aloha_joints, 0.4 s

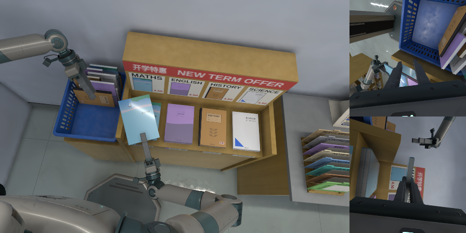R joints 21 40 -99 103 79 73 34, 434 -93 256, 85 46 26, -25 -8 96, 12. L joints 76 43 -91 92 112 -75 -17, 550 167 338, -33 -41 -85, 77 39 -50, 37. Torso joints 869. Base. Camera 194 -207 1248, 35 -1 -94, 21 -97 9
[1.327, 0.750, -1.585, 1.608, 1.951, -1.317, -0.291, 0.29, 0.374, 0.702, -1.723, 1.791, 1.375, 1.266, 0.597, 0.09, 0.869, 0.000, 0.000, 0.000]

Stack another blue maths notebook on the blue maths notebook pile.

[1.375, 0.756, -1.740, 1.648, 1.505, -1.237, -0.097, 0.26, 0.337, 0.654, -1.592, 1.975, 1.906, 1.257, 0.231, 0.00, 0.870, 0.000, 0.000, 0.000]
